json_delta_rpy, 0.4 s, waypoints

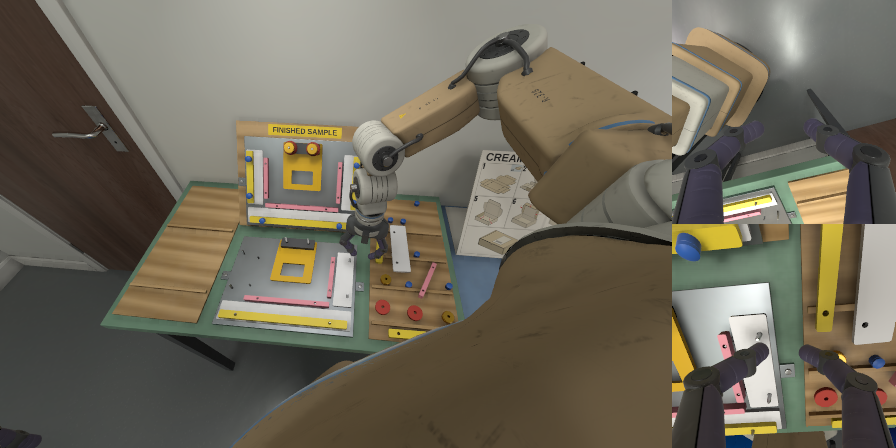R 318 -302 64, 0 1 -100, -75 -66 -1, 28, tips 0 -23 146, 0 22 147. L 295 301 150, 0 1 -100, 83 55 0, 37, tips 0 27 146, 0 -27 146. Base. Head -36 52. Camera 78 -44 631, 50 -36 -79, -59 -81 0

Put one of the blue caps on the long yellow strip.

{"right": {"position": {"x": 1.7, "y": -137.5, "z": -0.9}, "rotation": {"roll": -0.7, "pitch": 0.1, "yaw": -16.9}, "grip": 0.23, "thumb": {"thumb_x": 0.0, "thumb_y": -0.2, "thumb_z": -0.1}, "index": {"index_x": 0.0, "index_y": 0.3, "index_z": 0.0}}, "left": {"position": {"x": -0.4, "y": -1.1, "z": 0.5}, "grip": 0.30, "thumb": {"thumb_x": 0.0, "thumb_y": -0.2, "thumb_z": 0.0}, "index": {"index_x": 0.0, "index_y": -0.1, "index_z": 0.0}}}
